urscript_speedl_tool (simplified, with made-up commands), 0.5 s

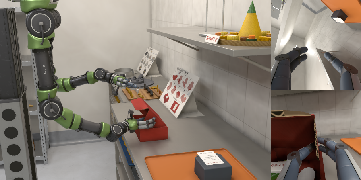R 77 595 1528, 97 -8 22, 22 -1 -97, 0, tips 0 -3 144, 12 11 145, -12 12 143. L -36 388 1504, 47 -3 -88, 82 39 42, 44, tips 0 32 146, 12 -30 147, -12 -30 147. Base. Camera 1571, -1 27 96, 100 3 0

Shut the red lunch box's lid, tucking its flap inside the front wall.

right: speedl(in_tool([0.000, 0.000, 0.000, 0.00, 0.00, 0.00]), a=5)
right: rq_move(255)
right: set_thumb([0.000, 0.000, 0.000])
right: set_index([0.000, 0.000, 0.000])
right: set_middle([0.000, 0.000, 0.000])
left: speedl(in_tool([0.074, 0.084, 0.006, -0.21, 0.95, 0.74]), a=5)
left: rq_move(165)
left: set_thumb([0.000, 0.000, 0.000])
left: set_index([0.000, 0.000, 0.000])
left: set_middle([0.000, 0.000, 0.000])
set_base([0.000, 0.000, 0.000])
